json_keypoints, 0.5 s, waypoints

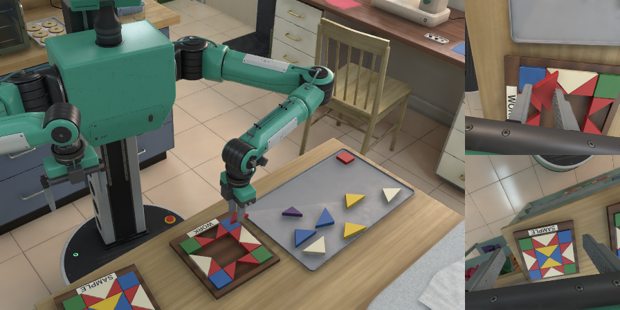R 443 -234 1042, 0 0 -100, 0 100 0, 110. L 510 168 859, -1 0 -100, 100 4 -1, 30. Base. Camera 1350 -375 1853, -67 41 -62, 50 86 4
{"right": {"points": [443.3, -233.6, 1161.8, 443.0, -298.6, 1041.8, 443.0, -168.6, 1041.8]}, "left": {"points": [511.1, 167.7, 979.2, 535.4, 168.8, 859.0, 485.5, 166.5, 859.3]}, "base": [0.0, 0.0, 0.000]}

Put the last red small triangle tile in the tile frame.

{"right": {"points": [443.4, -234.0, 1161.5, 443.1, -299.0, 1041.5, 443.1, -169.0, 1041.5]}, "left": {"points": [533.9, 73.2, 971.8, 553.6, 64.2, 851.8, 514.2, 83.8, 851.9]}}
